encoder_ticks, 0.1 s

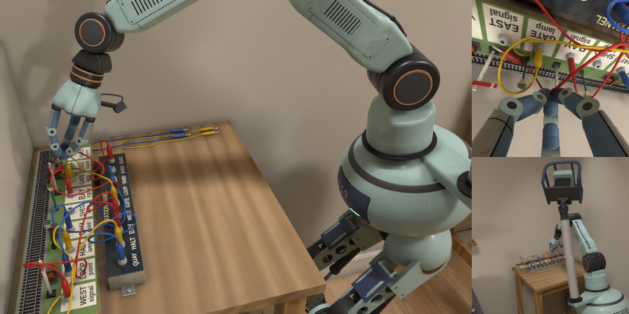R joints 12 35 73 24 39 -105, 676 -89 123, 44 13 -89, 16 96 22, 0, tips 0 -6 148, 6 4 149, -5 4 149. Torso joints 193. Base. Camera 557 744 612, -24 -80 -55, -96 29 0
2186,2444,2880,2320,2497,854,0,0,-6,148,6,4,149,-5,4,149,193,0,0,2048

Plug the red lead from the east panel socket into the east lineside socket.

2191,2474,2809,2306,2534,871,2,0,5,143,-8,-5,140,9,-5,140,193,0,0,2048
